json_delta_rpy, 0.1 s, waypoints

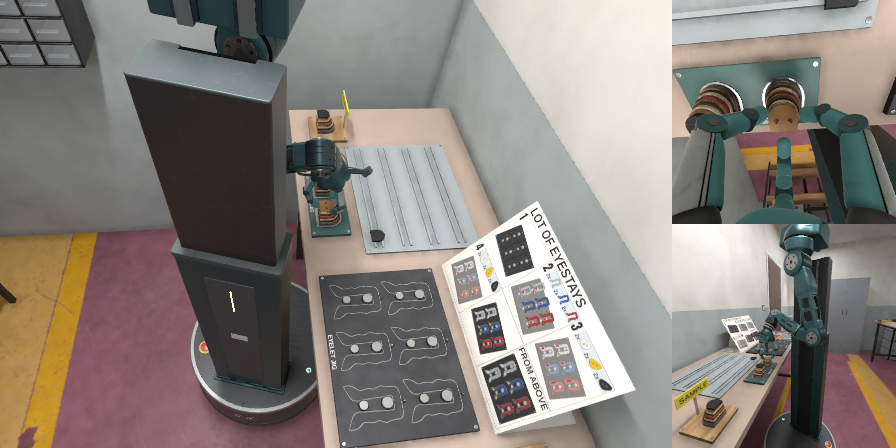R 135 -162 74, 0 0 -100, -96 27 0, 43, tips 0 -30 152, 26 15 152, -26 15 152. Base. Camera -618 -240 979, 60 4 -80, 19 -98 10

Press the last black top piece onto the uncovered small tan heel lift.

{"arm": {"position": {"x": -7.3, "y": -37.9, "z": 17.2}, "rotation": {"roll": 0.4, "pitch": 0.2, "yaw": 0.0}, "grip": 0.30, "thumb": {"thumb_x": 0.0, "thumb_y": -0.4, "thumb_z": 0.0}, "index": {"index_x": 0.5, "index_y": -0.1, "index_z": 0.3}, "middle": {"middle_x": -0.2, "middle_y": 0.3, "middle_z": 0.3}}, "base": {"forward": -0.2, "left": 0.0, "turn_left": 0.0}}
